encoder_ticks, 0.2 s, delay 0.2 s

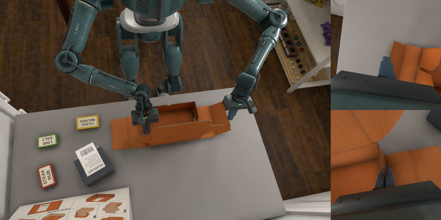R joints 63 30 -86 94 33 -69 74, 556 -105 24, 57 1 -82, 0 -100 -2, 2. L joints 69 55 -82 95 67 -64 42, 544 278 64, 35 -7 -94, -3 -100 7, 0. Torso joints 417. Base. Camera 850 -157 1035, -36 14 -92, 17 98 8
2761,2391,1068,3121,2419,1265,2892,2,2837,2669,1112,3126,2806,1320,2529,0,417,0,0,2048

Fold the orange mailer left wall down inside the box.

2756,2393,1067,3120,2411,1278,2893,0,2757,2684,1137,3037,2928,1456,2363,0,417,0,0,2048
